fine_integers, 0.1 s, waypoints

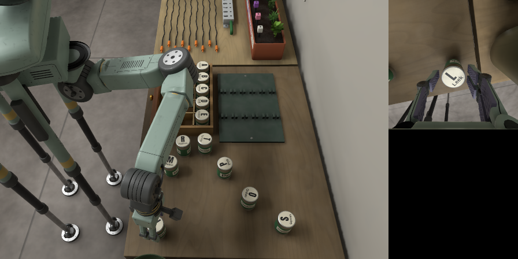R 401 -475 72, -1 0 -100, -45 -89 1, 61. Base. Camera 481 -780 930, 8 57 -82, 98 -19 -3
40056,-47494,7203,30524,-7198,-82,6119,0,0,0

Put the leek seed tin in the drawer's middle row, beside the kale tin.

40079,-47510,7059,30522,-7343,46,4362,30,0,0
